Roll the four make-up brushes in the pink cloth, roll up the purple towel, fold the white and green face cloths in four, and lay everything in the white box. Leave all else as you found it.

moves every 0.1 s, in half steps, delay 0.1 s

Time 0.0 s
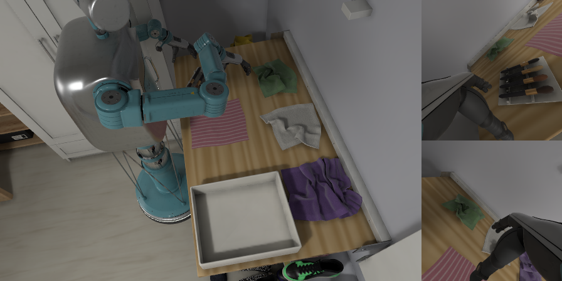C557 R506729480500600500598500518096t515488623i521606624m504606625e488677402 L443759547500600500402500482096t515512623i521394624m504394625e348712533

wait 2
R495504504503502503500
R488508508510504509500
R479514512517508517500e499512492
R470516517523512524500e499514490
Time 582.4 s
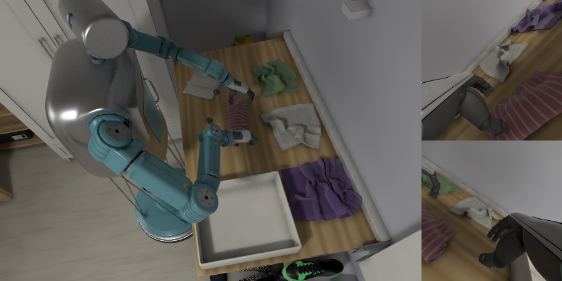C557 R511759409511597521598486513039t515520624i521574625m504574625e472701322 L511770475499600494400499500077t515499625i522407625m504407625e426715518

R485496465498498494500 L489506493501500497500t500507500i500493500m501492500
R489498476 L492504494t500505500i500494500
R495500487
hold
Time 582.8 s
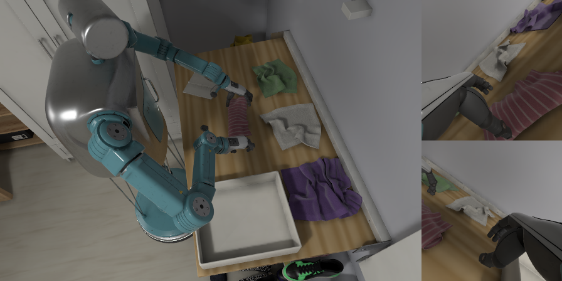C557 R508758402514597520597483515039t515520624i521574625m504574625e470699317 L509771473501600495400501500093t515507624i522398625m504399626e425716518

hold
hold
L500500500
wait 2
L497500499 B501500500
L493500498 B503500500
L487500498 B506500500
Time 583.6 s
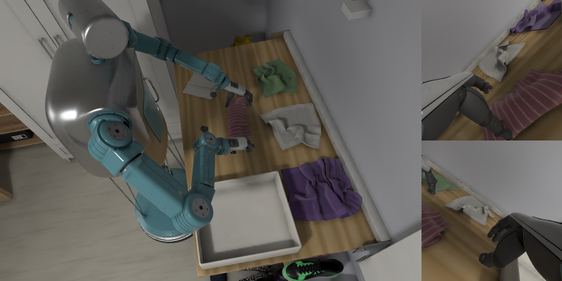C557 R508758402514597520598483515039t515520624i521574625m504574625e470699317 L509771473501600495400501500094t515508624i522398625m505399626e425716518

L482502498 B509500500
R500500500 L478502497 B512500500
L475500496 B513500500
L473500497 B514500500
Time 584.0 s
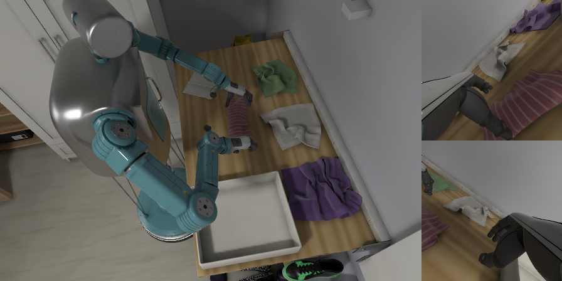C557 R512758403514597520598483515039t515520624i521574625m504574625e475699318 L509771473501600495400501500094t515508624i522398625m505399626e426717520

L473500495e484498510 B513500500
L475500496e486498509 B512500500
L478502497e487500507 B510500500
L482500496e489500504 B508500500
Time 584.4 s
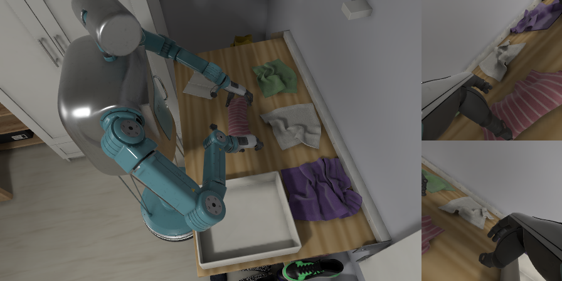C557 R518758404514597520598483515039t515520624i521574625m504574625e480699319 L510772474501600495400501500094t515508624i522398625m505399626e428717523

Le494500502 B505500500
L496500499
hold
hold
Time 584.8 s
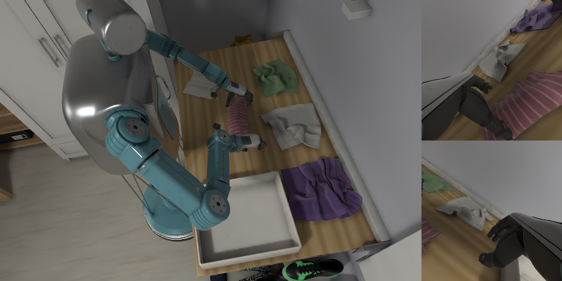C557 R520758404514597520598483515039t515520624i521574625m504574625e481699319 L510772474500600495400500500094t515508624i522398625m505399626e429717523

hold
hold
R498504518499498504500 L499498504497500499500
R495510540500496511500t500501500i500499500m500499500 L499498509
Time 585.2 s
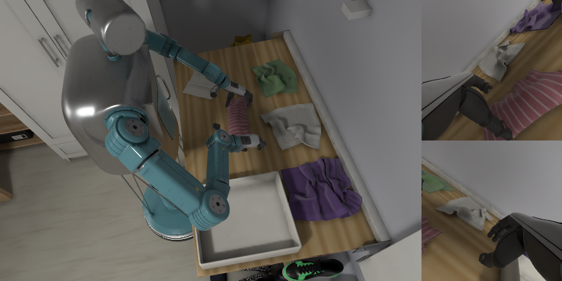C557 R520758404513597520598484515039t515520624i521574625m504574625e482700320 L510771474501600495400501500094t515508624i522398625m505399626e428716524

R495516563498494518500 L497496516495500498500
R496520578497492522500i499500500 L499496520493500498500
R496520582498492524500i500499500m500499500e537506578 L499494520491500499500
R497520580496492525500i500500501 L499496520493500498500
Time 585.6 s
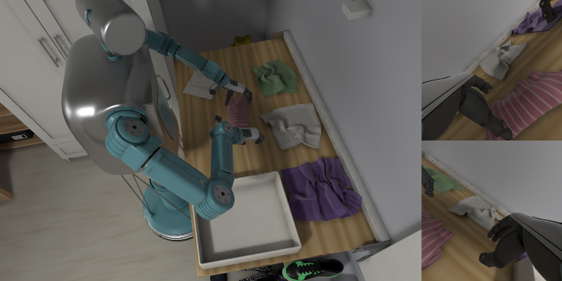C557 R518762418499598519598497519038t515521624i521573625m504573625e488702333 L509771477502600491400502500094t515508624i522398625m505399626e426714527

R498520573494494525500t500501500i500499500 L498496518493500498500
R502520570495494527500 L498498518493498498500
R507520566495496527500 L499498515493498498500
R510520564494498530500i500499500 L499498515495500498500
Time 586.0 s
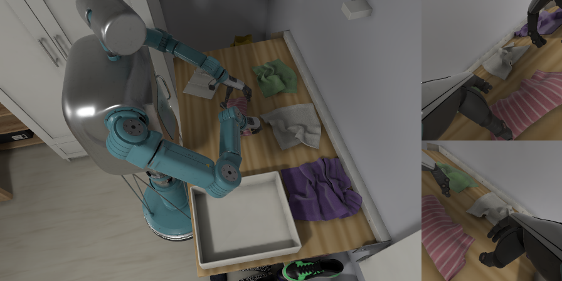C557 R517767434477596514595519524036t515521624i521572625m504573625e492702350 L509770481504599485400503499094t515508624i522398625m505399626e424712530

R514520563492500532500m500499500 L499498515495500498500
R516518562491502535500 L499498515493500498500
R518520557491504535500 L499500515
R518520551494506530500t500501500i500499500 L498500513496500499500
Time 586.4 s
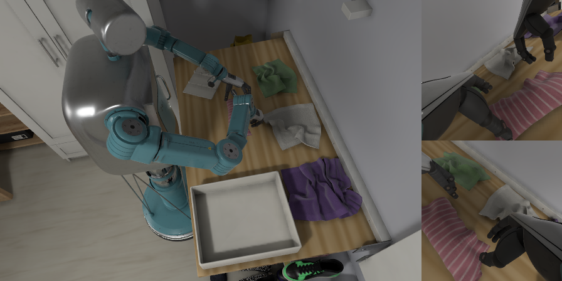C557 R519771447454588508588543521035t515521624i521571625m504572625e493701371 L509769484505598481400505499094t515508624i522398625m505399626e422710532

R514520540495504523500 L499500509
R509520526497504514500 L500500506497500499500
R505522513498502507500
R500524506i500501500
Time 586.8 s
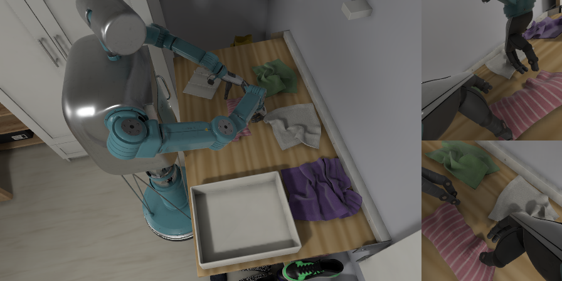C557 R520774453444582507582554518034t515522624i521571625m504572625e489698388 L509769485505598479400505499094t515508624i522398625m505399626e421710533

R497526503
R494524502
R494518502 L498500501
R492512501
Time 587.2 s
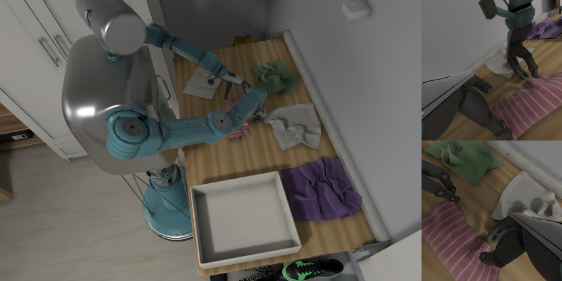C557 R519779454443582507582555518035t515522624i521572625m504572625e486699391 L509769485505598479400505499094t515508624i522398625m505399626e421710533

R491506499 L500500500
R491504499
R489502500
R485500499
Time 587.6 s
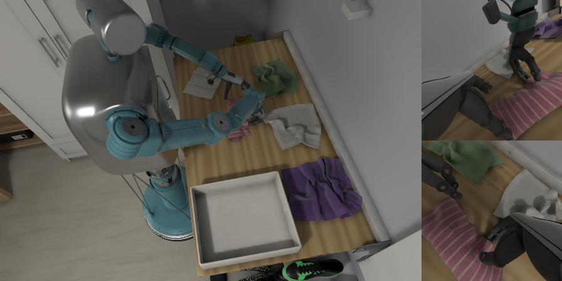C557 R518780454444582507582555518035t515522624i521572625m504572625e486701389 L509769485505598479400505499094t515508624i522398625m505399626e421710533

R485500499
R484500497
R487500498
R490500497e506498492
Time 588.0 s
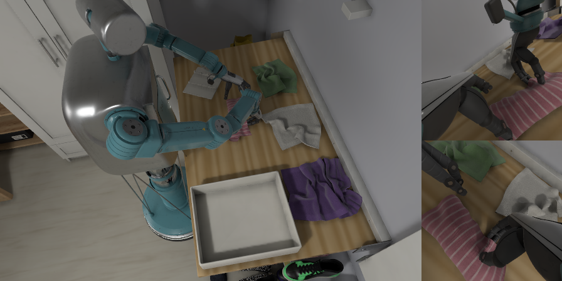C557 R514780454444582507582554518035t515522624i521572625m504572625e487703386 L509769485505598479400505499094t515508624i522398625m505399626e421710533

R494500500
hold
hold
hold
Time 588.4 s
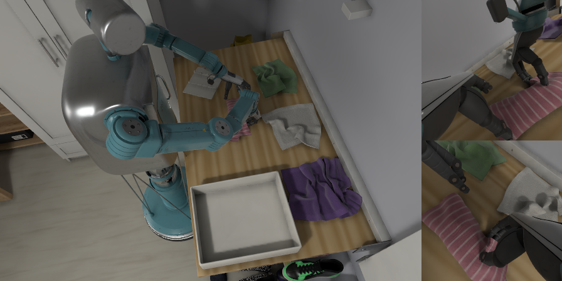C557 R513780454444582507582555518035t515522624i521572625m504572625e487702385 L509770485505598479400505499094t515508624i522398625m505399626e421709533

hold
R499498498
R497494497
R495492498
R492490496
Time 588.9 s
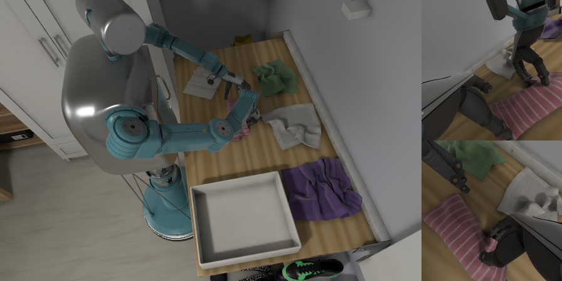C557 R513779454444582507582554518035t515522624i521572625m504572625e488702384 L509769485505598479400505499094t515508624i522398625m505399626e421709533

R493488498500502500500
R494486500503504501500
R494486502505504502500
R495488504507504502500
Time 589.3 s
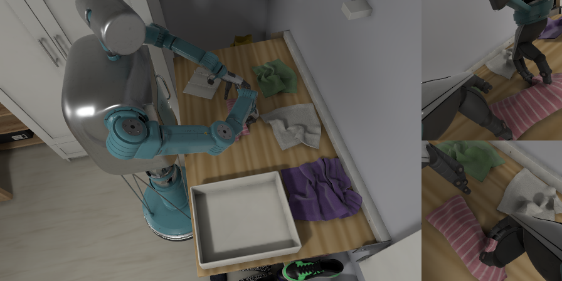C557 R511776454443582510582555517035t515522624i521572625m504572625e489702380 L509769485505598479400505499094t515508624i522398625m505399626e421709533

R496492506
R499496509
R498498513
R498498513
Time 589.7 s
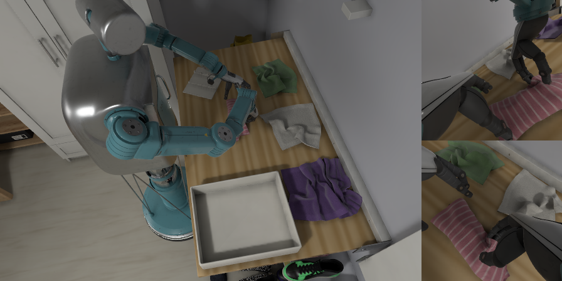C557 R511775456443581512582555517035t515522624i521572625m504572625e489702381 L509769485505598479400505499094t515508624i522398625m505399626e421709533

R497500514
R497498516
R500498517
R500498517
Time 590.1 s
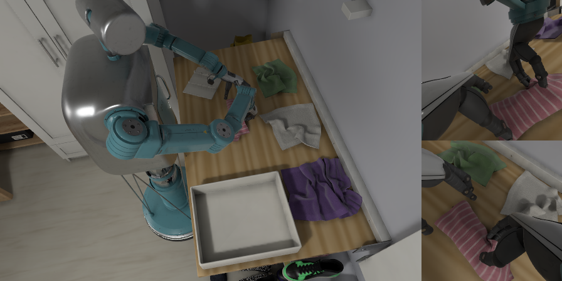C557 R510775459443581512582555517035t515522624i521572625m504572625e488702384 L509769485505598479400505499094t515508624i522398625m505399626e421709533

R499500515
R498500513
R499498515
R501498515
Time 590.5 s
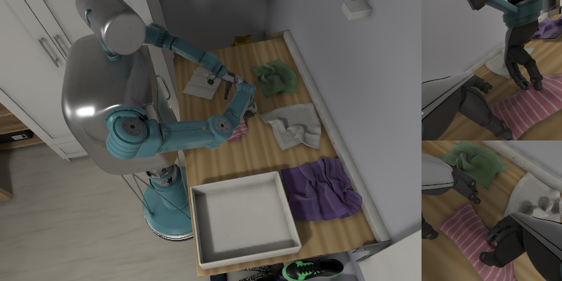C557 R510775462443581512582555517035t515522624i521572625m504572625e487701388 L509769485505598479400505499094t515508624i522398625m505399626e421709533

R500500513
R500500506
R501500504
hold
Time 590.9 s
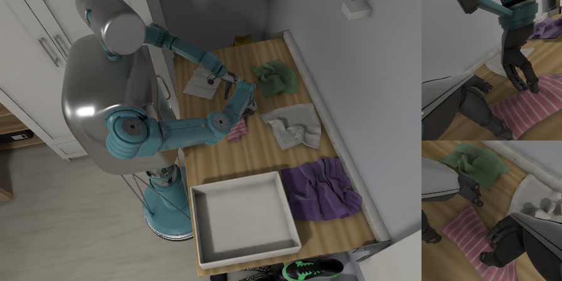C557 R510774463443581512582555517035t515522624i521572625m504572625e486700390 L509769485505598479400505499094t515508624i522398625m505399626e421709533

hold
hold
hold
R503500497i500499500m500499500
R507500495499502498500m501500500
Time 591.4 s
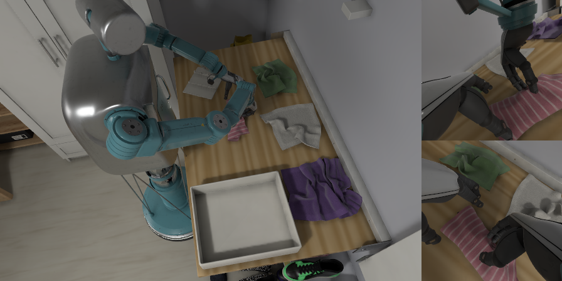C557 R511775463443581512582555517035t515522624i521572625m504572625e486700390 L509769485505598479400505499094t515508624i522398625m505399626e421709533

R512500492t500505499i500497499m500499499
R514502491499502498500t500502500i500498500m500498500
R515502488501502497500t500504500i500497500
R513502489501502496500t500500501i500500501
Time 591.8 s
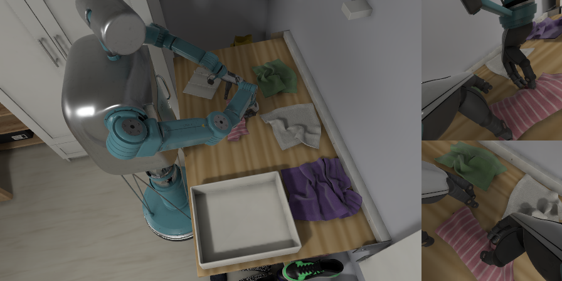C557 R513775462445582513583553516030t515525624i521569625m504570625e486700389 L509769485505598479400505499094t515508624i522398625m505399626e421709533

R509504490t500502500i500499500
R505506490499502496500t501507498i500495499m500497499
R503508490t500501500i500499500m500498500
R503510490501500496500i500499500m500498500
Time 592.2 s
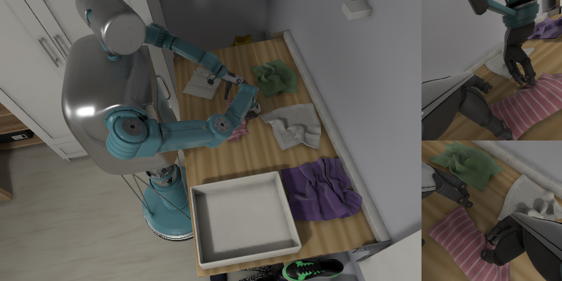C557 R515776460447584513585551515022t516529624i521566625m504568625e487701387 L509769485505598479400505499094t515508624i522398625m505399626e421709533

R503514490t499500500i500499500m500501500
R501518491501500496500t500501500i500499500m500499500
R500516494502500495500t500503500i500498500
R499514496502500493500t500501500
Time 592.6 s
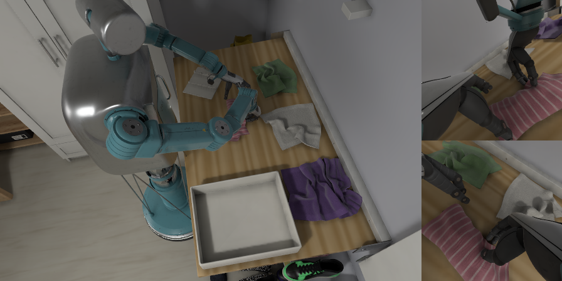C557 R515779458450585514586548515023t515529624i521565625m504567625e487703385 L509770485505598479400505499094t515508624i522398625m505399626e421709533

R499510496501500491500t500502500i500498500
R499508498502500487500t501508498i500494498m500498499
R497506499504500482500t501515496i500490497m500495499e506504476
R496504499503500478500t501518494i500489496m500494498
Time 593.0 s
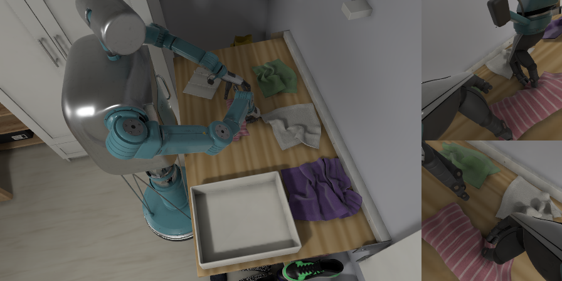C557 R515781457460590516591538516006t516539622i521557623m504563624e487704381 L509769485505598479400505499094t515508624i522398625m505399626e421709533

R497502499503500473500m500495499
R494502500505500473500i500495499m500496499
R496502499504500475500
R496500499504500482500i499494499
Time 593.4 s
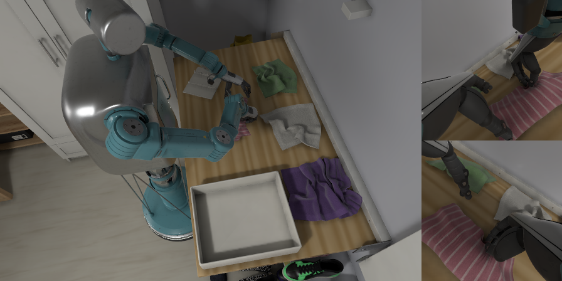C557 R515782457475595518596522517000t515544620i521556623m504559623e487706377 L508769485505598479400505499094t515508624i522398625m505399626e421709533

R497502499503500490500t501504499m500499500
Rt501502500i499496499
Rt501499501i500498500m500500501
Rt501497502i500499500m500501501
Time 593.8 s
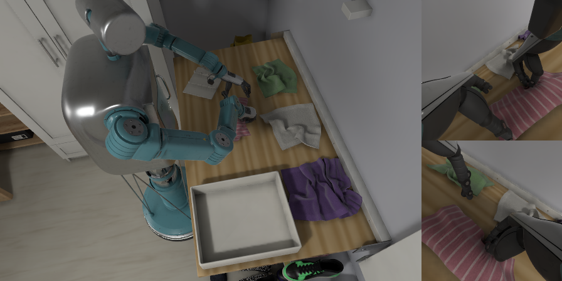C557 R515782457479596520597517517000t515543621i521556624m504558623e487707375 L509769485505598479400505499094t515508624i522398625m505399626e421709533

Rt501496502i501500500
Rt500496502i500501500m500501501
Rt500496502
Rt500496501i500502501m500501501
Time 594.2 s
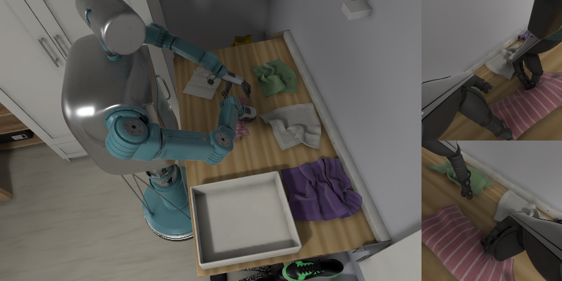C557 R515782457479596520597517517004t515539623i521556624m504560625e487707375 L509769485505598479400505499094t515508624i522398625m505399626e421709533

Rt500497501
hold
hold
hold
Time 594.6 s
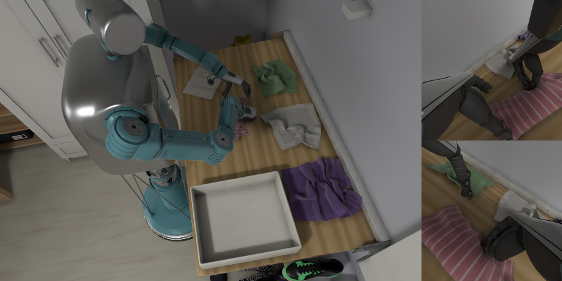C557 R515782457479596520597517517007t515537624i521558625m504560625e487707375 L509769485505598479400505499094t515508624i522398625m505399626e421709533

R498500501500500494500
R499502503498500488500t500499500
R498504501499500485500t500498500i500501500
R496504501500498487500t500500501i500499500m500498500
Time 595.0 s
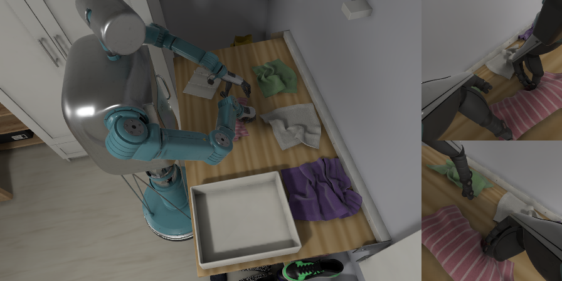C557 R515782458486597519598511517007t515537624i521558625m504560625e486708376 L508769485505598479400505499094t515508624i522398625m505399626e421709533

R498502501501500491500t500502500m500499500
R498502501501500496500t501509497i500494498m500497499
Rt502517494i499488496m500494498
Rt502517493i499488495m500494497
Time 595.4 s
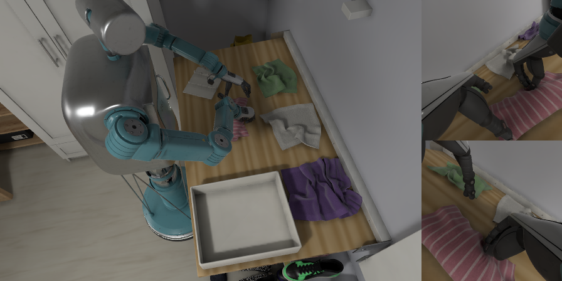C557 R515782458490598519598507518000t516542622i521555624m504557624e485709375 L509770485505598479400505499094t515508624i522398625m505399626e421709533

Ri499490496
Ri499491496m500497499
Rm500498500
hold
Rt501495503i501499501m500500502
Rm500499502
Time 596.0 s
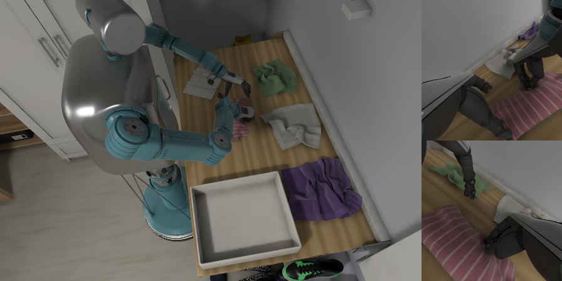C557 R515782458490598519598507518000t514546621i520554624m504553623e485709375 L509769485505598479400505499094t515508624i522398625m505399626e421709533

Rt501497503i501498501m500498502
Rt501501501i500496500m500496500
Rt500503501i500495500m500495500
Rt500504500i500494499m500495500
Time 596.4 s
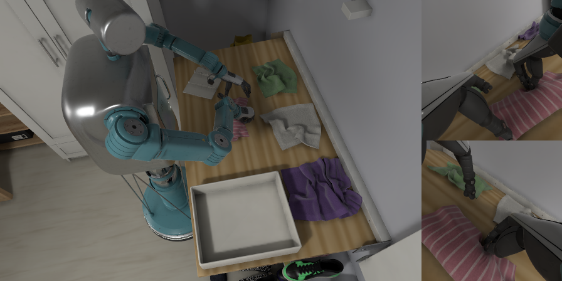C557 R515782458490598519598507518000t515542624i521553626m504551625e485709375 L509769485505598479400505499094t515508624i522398625m505399626e421709533

Rt500505500i500494498
R504500499503498501500t501507497i499493497m500497498
R508498499503496503500t502515494i498489495m501494496
R513496500506496504500t503525490i497483493m501491495
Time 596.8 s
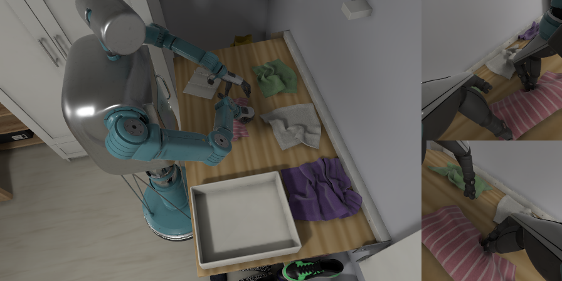C557 R515782458489597520598507519000t514543625i522551626m504549626e486709375 L508769485505598479400505499094t515508624i522398625m505399626e421709533

R516496498506496506500m501491496
R516498498509494507500
R517498500508494506500
R517498500508496506500
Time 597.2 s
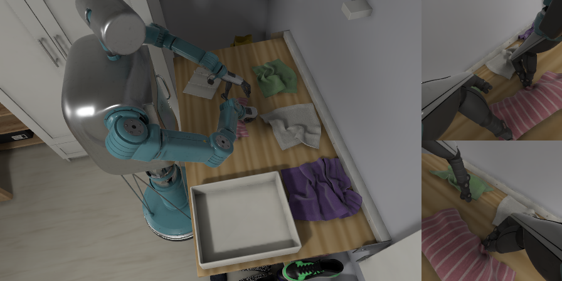C557 R518782458484596524597511523000t514545625i523548625m504548626e487708373 L509769485505598479400505499094t515508624i522398625m505399626e421709533

R519498500508496506500
R519500500508496506500t504524490i496485493
R517500500508496506500t501498499i498502500m500503499
R515500501508498504500i499503501m500503500
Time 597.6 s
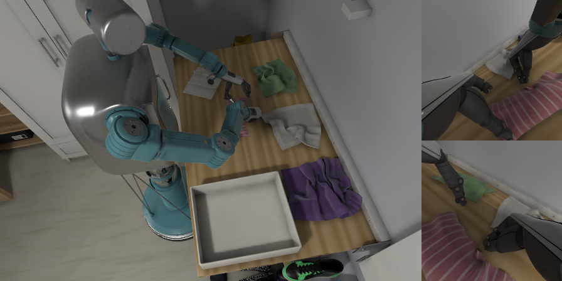C557 R522781458479593530595513527000t514544625i522550625m504548626e488707372 L509769485505598479400505499094t515508624i522398625m505399626e421709533

R511500500505500502500t500498499m500503500
R504500501503500501500t500502499i500498499m500501500
Rm500500499
Rt501504499m500499499
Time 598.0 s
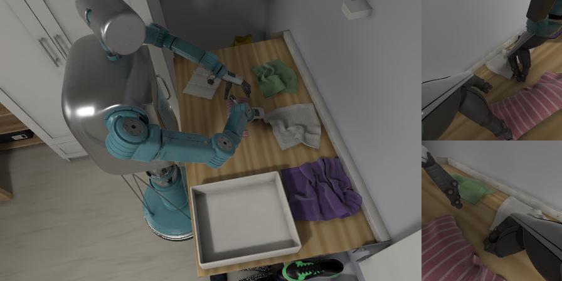C557 R523781458478592532595514527000t514543624i522551626m504551625e488707372 L509769485505598479400505499094t515508624i522398625m505399626e421709533

R500500500i500497499
Rt501504499
Ri499497499m500498500
hold
hold
Rt501502499i500498499
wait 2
Rt500503499
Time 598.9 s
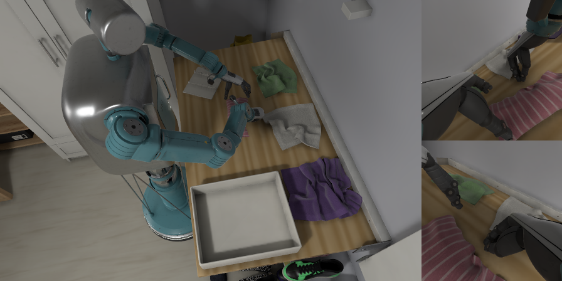C557 R523781458478592532595514527000t514543624i523551625m504550625e488707372 L509769485505598479400505499094t515508624i522398625m505399626e421709533

hold
Rt500504499i499497499
hold
hold
Rt501503499i500498499
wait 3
R498496501497500503500
R494492500494502506500t500502499i499498500m500500499
R490488501490504512500t500496500i500503501m500505500
R487484500486506515500i500503500m500504500
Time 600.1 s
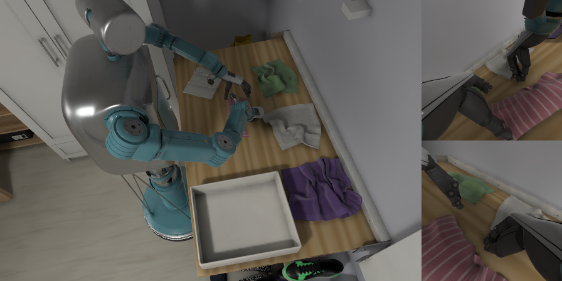C557 R522779458472592528595521525000t514542624i522553626m504552625e489705373 L509769485505598479400505499094t515508624i522398625m505399626e421709533

R487484500486506514500t500490500i501511501m500509500
R485486501486506514500t500496500i499503500m500503500
R485490499486506514500t501493500i499507499m500507500
R485492499488504513500t501498501i498501499m501503500
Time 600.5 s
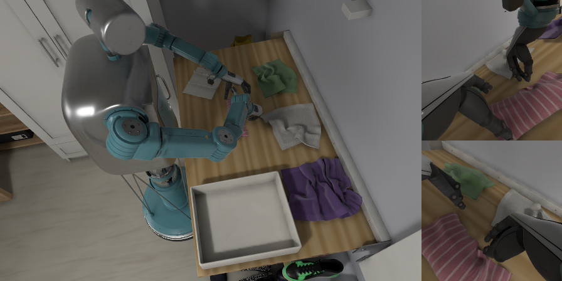C557 R519777458465592521593531518008t514535624i522558626m504558625e490702377 L509769485505598479400505499094t515508624i522398625m505399626e421709533

R481496500488502513500t501493500i499507499m501508500
R480498499486502514500t501497500i500503500m500503500
R477498500486502514500t500493500i500507500m500507500
R477498500487502511500t500497500i500502500m500502500e499488522
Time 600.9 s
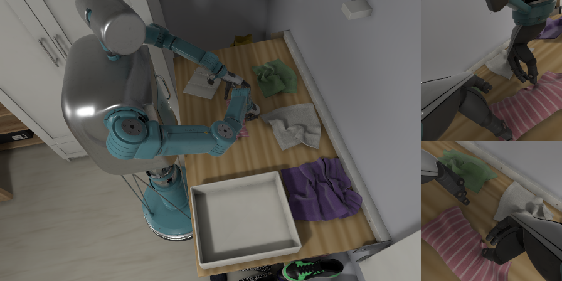C557 R514776457457589513590541513019t515530624i521564625m504564625e489701381 L509769485505598479400505499094t515508624i522398625m505399626e421709533

R477498500489500510500t500493500i500507500m500507500
R480498499492500507500t500491500i500508500m500508500
R485500499496502506500
R489502500
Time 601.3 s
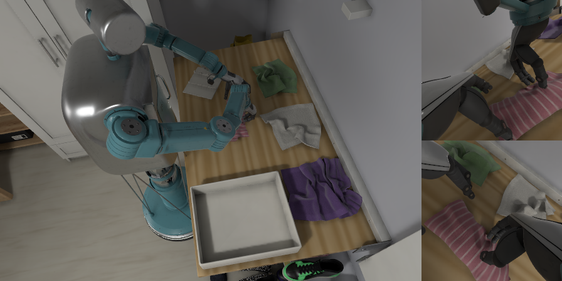C557 R510776457452588508588547510037t515521624i521573625m504573625e489700384 L509770485505598479400505499094t515508624i522398625m505399626e421709533

R493506498498500501500
R493508498
R496510499
R497512499
